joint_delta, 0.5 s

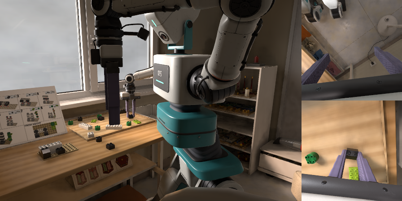R joints 85 122 -102 102 89 -74 -117, 166 -632 36, 0 0 -100, -99 -13 0, 31. L joints -18 132 42 114 -47 88 -135, 355 260 316, 0 0 -100, 0 100 0, 128. Torso joints 307. Base. Camera 393 811 467, -24 -95 -22, -97 25 0

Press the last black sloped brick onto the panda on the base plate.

R505435558610484439642469 L500500500501499499500500
